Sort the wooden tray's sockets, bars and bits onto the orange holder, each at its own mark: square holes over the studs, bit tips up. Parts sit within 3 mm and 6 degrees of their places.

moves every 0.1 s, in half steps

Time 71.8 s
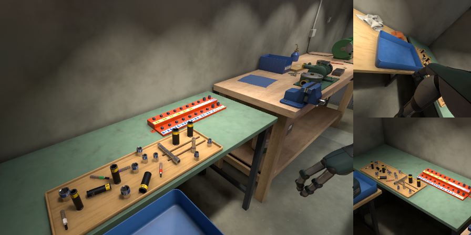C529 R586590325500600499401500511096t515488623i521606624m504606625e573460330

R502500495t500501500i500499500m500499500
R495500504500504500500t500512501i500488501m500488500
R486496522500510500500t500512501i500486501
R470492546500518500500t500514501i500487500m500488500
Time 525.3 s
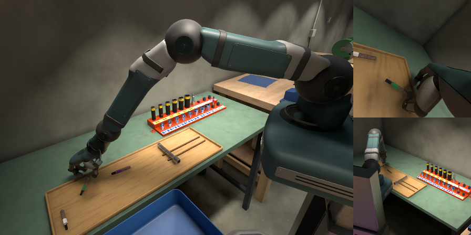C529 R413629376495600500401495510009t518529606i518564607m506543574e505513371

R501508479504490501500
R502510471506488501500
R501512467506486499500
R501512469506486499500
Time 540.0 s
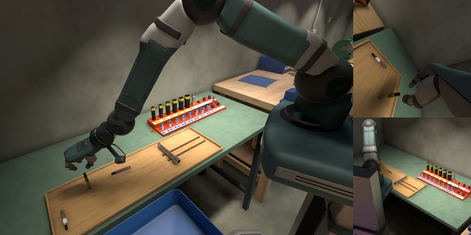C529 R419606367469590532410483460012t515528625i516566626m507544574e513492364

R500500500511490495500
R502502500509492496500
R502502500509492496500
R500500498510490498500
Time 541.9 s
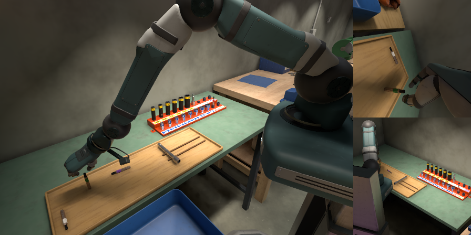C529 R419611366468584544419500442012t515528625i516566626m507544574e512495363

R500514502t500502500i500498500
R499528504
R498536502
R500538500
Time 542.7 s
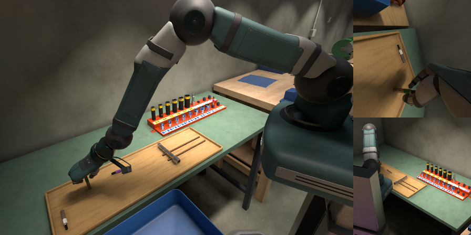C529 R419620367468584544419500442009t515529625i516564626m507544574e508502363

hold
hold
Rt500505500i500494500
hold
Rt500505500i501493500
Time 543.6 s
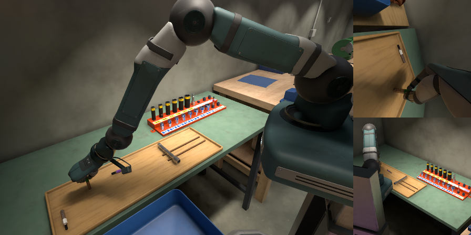C529 R419620367468584544419500442000t515535625i516556627m507544574e508502363

Ri501494497m500500497
Rt501510498i501492498m500500497
Rt501509498i501491498m500500497
hold
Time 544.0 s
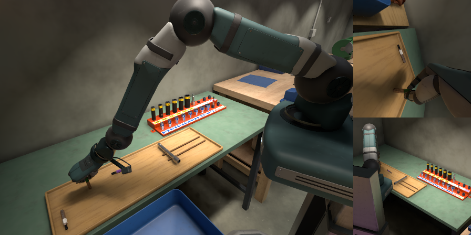C529 R419620367468584544419500442000t515536625i516556626m507544570e508502363

Rm500500497
hold
Rm500500497
R500504500
R500504502495504497500
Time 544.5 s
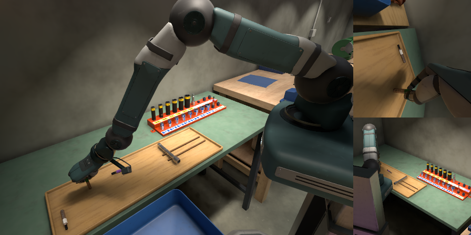C529 R419620367468584544419500442000t514536625i516556626m507544566e508502363

R498500502488512492500
R497500503481518488500
R495502503479522488500
R497502503479522488500
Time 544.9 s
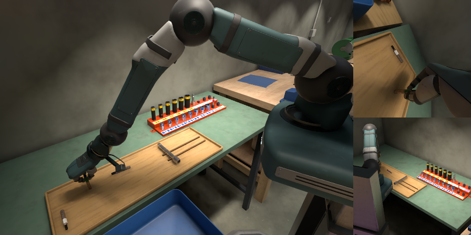C529 R419620367480591536411499454000t514536625i516556626m507544566e508502364

R498502502479524490500
R497504505479524490500
R497504505480524492500
R499504504480524492500
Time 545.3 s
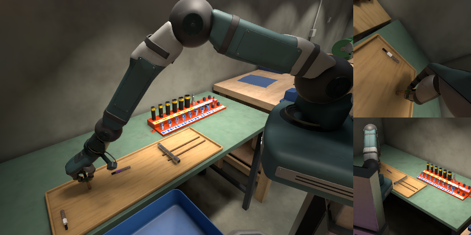C529 R419621367492597525405500470000t515536625i516556626m507544566e508503365

R499502504480526494500
R499502504481526496500
R499502504481526496500t503508498
R499504504481526496500
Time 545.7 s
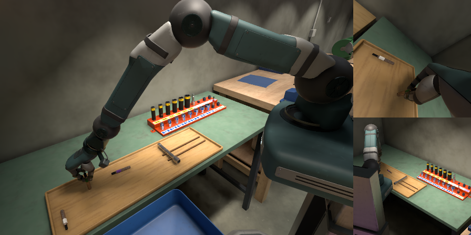C529 R418621367499599512401500489000t515536625i516556626m507544566e508503366

R499504504481526498500
R501504504482526500500
R501504504482526500500
R501504504485520499500
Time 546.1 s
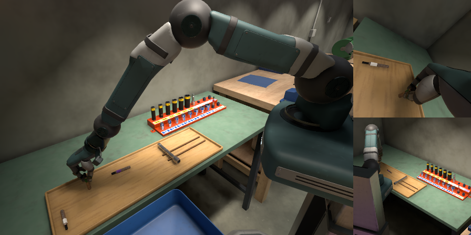C529 R418621368500600499400500507000t516536625i516556626m507544566e507504367

R500504502492510500500
R502504502
R502504502500500500500
hold
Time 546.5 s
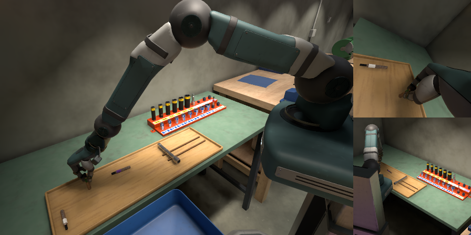C529 R418621368499600497400500510000t516536625i516556626m507544566e507504367

hold
R502484502
R505466505t500509497m500501499
R517456519500504500500
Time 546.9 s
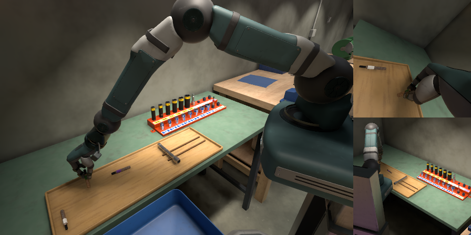C529 R419616369500600497401500510000t516536625i516556626m507545565e509501367

R532458534500506500500
R541464546500508500500i502490497m500500499
R547474553500510500500
R550482559500510500500
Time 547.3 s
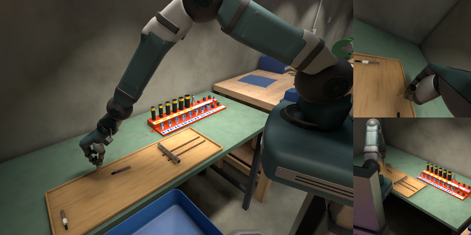C529 R428610378499600497401499517000t516536625i517556626m507545565e514492371

R552486560502510498500
R552488560502510498500
R552488560500512500500
R558490565500514500500
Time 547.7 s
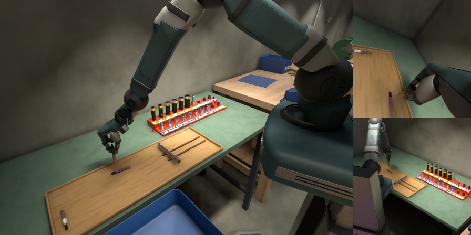C529 R439607391499600498403499525000t516536625i517556626m507545564e519485376

R563492570500514498500
R566490577502516498500
R569490581502518500500
R572490582502518500500
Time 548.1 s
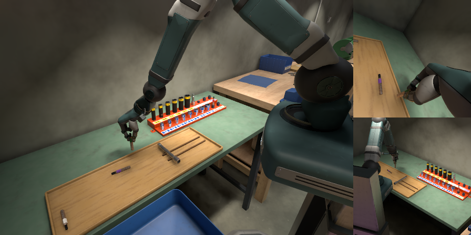C529 R453605406499600498407499537000t516536625i517556626m507545564e526479383

R574490582502520498500
R574490582500520498500
R572490582502520500500
R572490584502520500500
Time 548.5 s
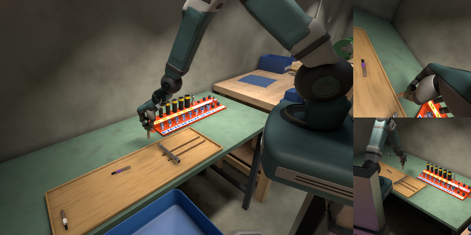C529 R468603423499600499413499550000t516536625i517556626m507545564e533475390

R574490584500522498500
R574490584500522498500
R574490584502522500500
R574490584502522500500
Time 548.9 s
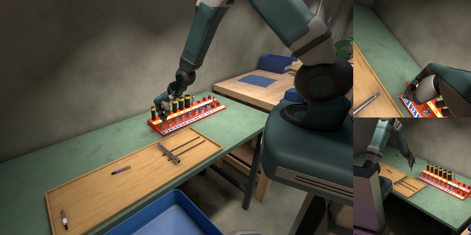C529 R483601440499600499423499563000t516536625i517556626m507545564e541472397

R574490584502522498500t502509498
R574490584500522498500
R574488584500524500500
R576488583502522500500
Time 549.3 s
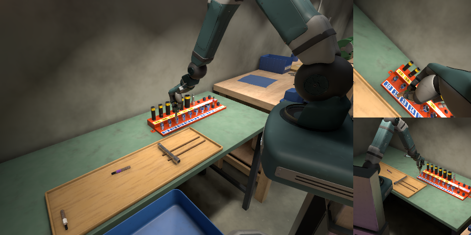C529 R498599456499600499435500576000t516535625i517556626m507545564e549471403

R576490583502522498500
R576490583502522498500
R576490583502522500500
R576490583502520500500
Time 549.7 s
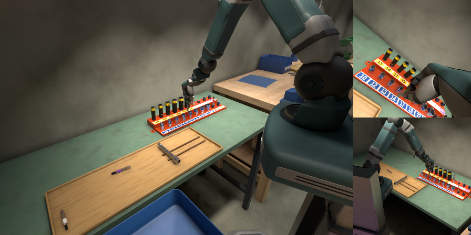C529 R511597471500600500446500584000t516535625i517556626m507545564e556471409

R576490581500520498500
R576488581500520498500
R576490581502520500500
R576490581502518500500
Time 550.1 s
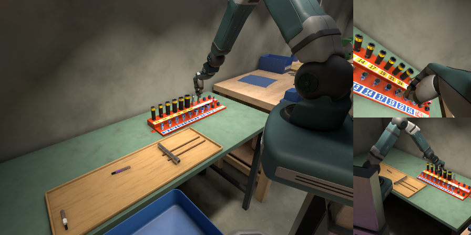C529 R528595490501600500460500592000t516535625i517556626m507545564e563472415

R576490581502518498500
R576490581502518498500
R575492580502518500500
R575494580502516500500
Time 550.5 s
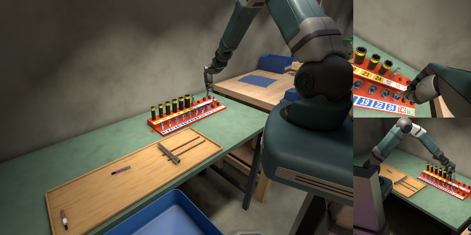C529 R543593507501600500472500596000t516535625i517556626m507545564e570476421

R575502580500514498500
R575514580500514498500
R570528575502514500500
R559548561502510500500
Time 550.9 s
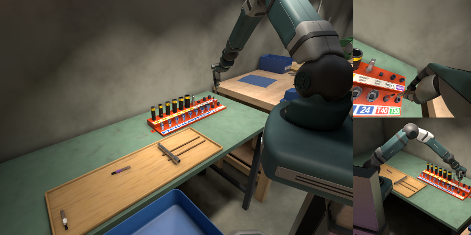C529 R558597523502600500482501598000t516535625i517556626m507545564e575484430

R545564545502508500500
R526566527
R513558511
R505542503502500500500
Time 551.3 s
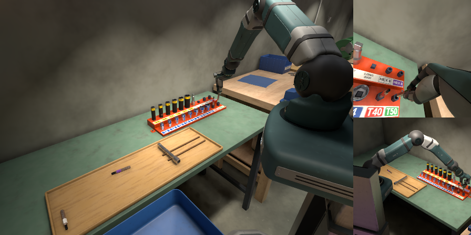C529 R563610528502600500485500599000t516535625i517556626m507545564e577495437

R502526500
R500512500
hold
hold
hold
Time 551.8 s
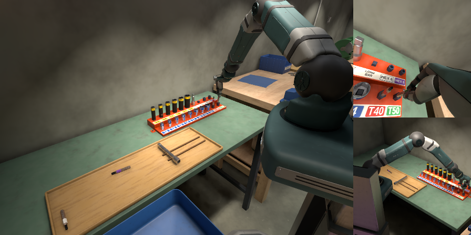C529 R563613528502600500485500599000t516535625i517556626m507545564e577497438

hold
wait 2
R500498500502496498500t501510497
R500498498503494495500i501489497m500500499
R498498498507490492500
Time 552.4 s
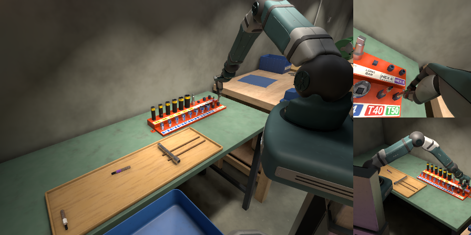C529 R563612528504600502482499598000t516536625i516556627m507545564e577497438

R498498498508486492500
R497500497507488492500
R498500498505492495500
R500502498502496498500
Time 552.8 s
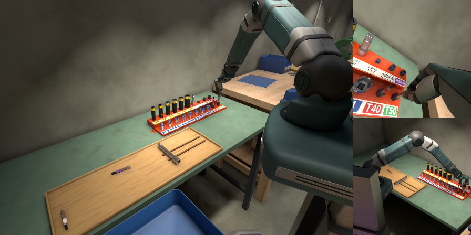C529 R562612528509599507474495596000t516535625i516555627m507545564e577496438

R500506500500498498500
R500508500
R500508500
R500506502497508507500
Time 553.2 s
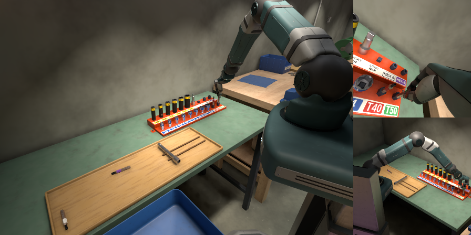C529 R562614528509599507474496597000t516536625i516555627m507545564e577497438

R502504502492518512500
R504506501491522514500
R504506501491520514500
R502506500494514510500
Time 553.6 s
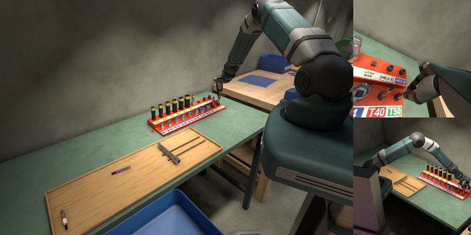C529 R563614528500600500488500599000t516536625i516555627m507545563e577498439

hold
hold
hold
hold
R500500498
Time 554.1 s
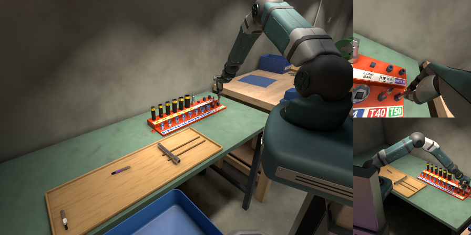C529 R563614528499600500490500599000t516536625i516555627m507545563e577498439

R500494498
R500490498
R500490500
R500494500t501509497i502490496
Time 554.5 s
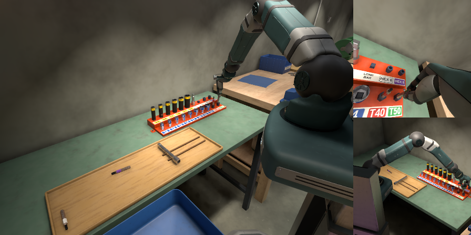C529 R563612528499600500490500599000t516535625i516555627m507545563e578497438

hold
hold
hold
hold
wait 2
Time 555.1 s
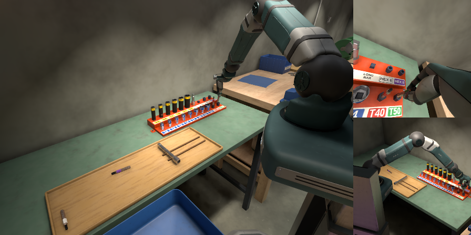C529 R563612528499600500490500599000t516535625i516555626m507545564e578497438

R500498498502496498500
R498498498503492495500
R498500498505488493500
R498500498506486490500
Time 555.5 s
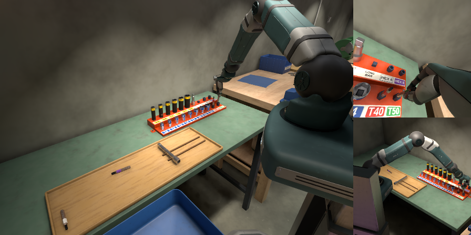C529 R563612528503600502483498599000t516535625i516555626m507545564e577497438

R498500498508484490500
R496498499508484490500
R498500498507488492500
R498500498505492495500
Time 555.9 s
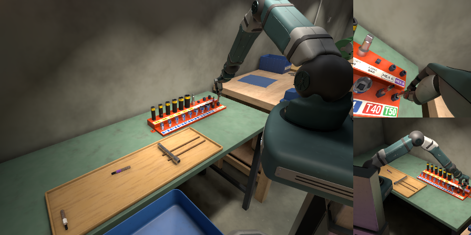C529 R562612528509599508474494596000t516535625i516555626m507545564e577496438

hold
hold
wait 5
R502500502t500510497
R502502502
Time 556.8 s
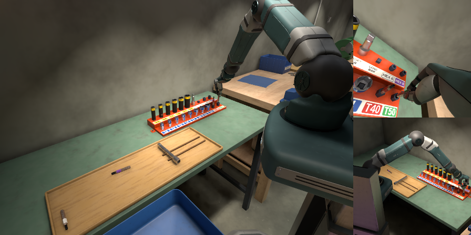C529 R562612528510599509473494596000t516535625i516555626m507545564e577496438

R502506500
R500508500
R500508500
R500508500
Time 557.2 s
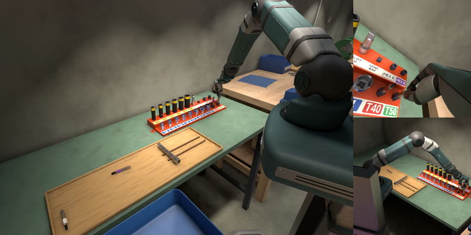C529 R562614528510599509473494596000t515535625i516555626m507545564e577497438

R502506500495508505500
R502502502490518512500
R503502503489522515500
R503504503489522515500
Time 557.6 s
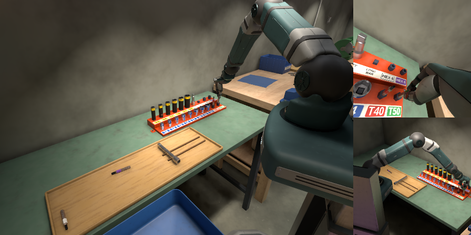C529 R563615528502600502485498599000t515535625i516555626m507545564e577499439

R502504502494514510500t502510497m500500499
hold
hold
hold
hold
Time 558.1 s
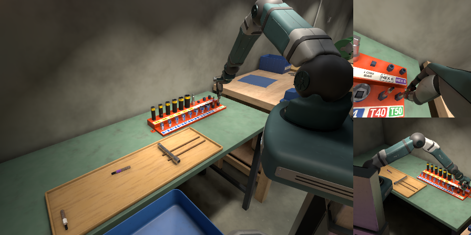C529 R563615529499600500489500599000t516535625i516555626m507545563e577499439

R500504500t502512497i502489497
R500512500i502488496
R500516498
R500516498
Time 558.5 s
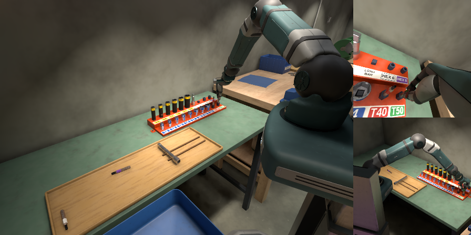C529 R563618528499600500489500599000t516535625i517555626m507545563e577501440

R500512498
R500510500
hold
R500504498
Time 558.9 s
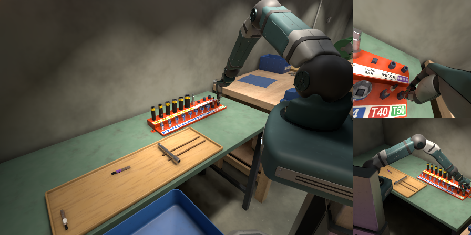C529 R563619528499600500489500599000t516535625i517555626m507545563e577502440

hold
hold
R500500500
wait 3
R500500500
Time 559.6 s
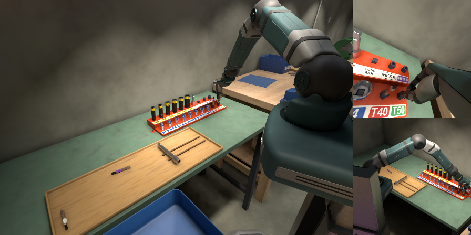C529 R563619528499600500489500599000t516535625i517555626m507545563e577502440

hold
hold
hold
Rt501509497i500492497
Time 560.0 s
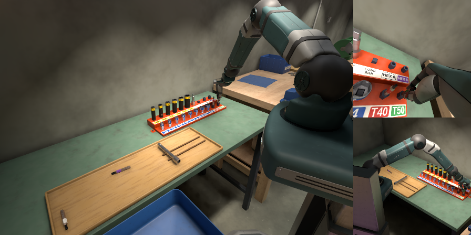C529 R563619529499600500489500599000t516535625i517555626m507545563e577502440

Rt500502499i500498499
Rt500499500i500501500
Rt500496500i501503500
Rt500495500i500506500m500500501
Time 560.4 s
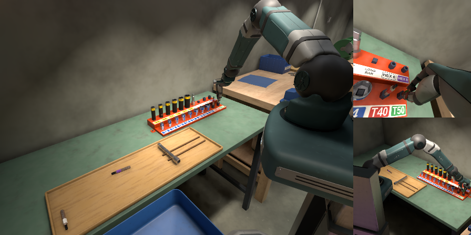C529 R563619528499600500489500599004t516533625i517558626m507545563e577502440

Rt500491499i499511499m500500502
Rt500496499i499507499m500499507
Rm500499505
Rt499501500i499500500m500499504
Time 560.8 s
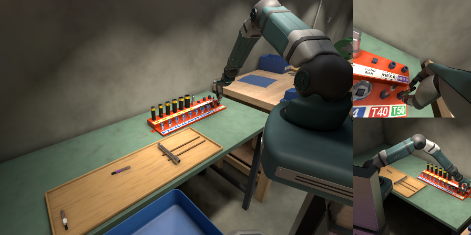C529 R563619529499600500489500599012t515528624i515566625m507543569e577502440

Ri499499500m499500502
R500498500m499500502
R500494498t500501500m500500502
R500492498m500500502
R500492498m500500502
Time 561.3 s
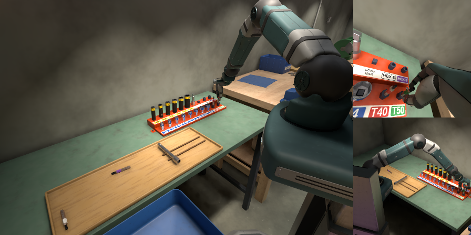C529 R563618528499600500489500599011t515529624i515565625m506543571e577501440

R500492500m500500502
Rm500500502
Rm500500502
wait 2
Rm500501501
Rt500495501i500507501
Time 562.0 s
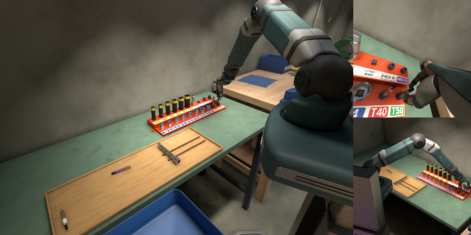C529 R563617528499600500489500599011t515529624i515565625m506543574e577500440

Rt499482502i499520502
Rt500471501i499529501
Rt501469498i501529498
Rt501475496i501521496
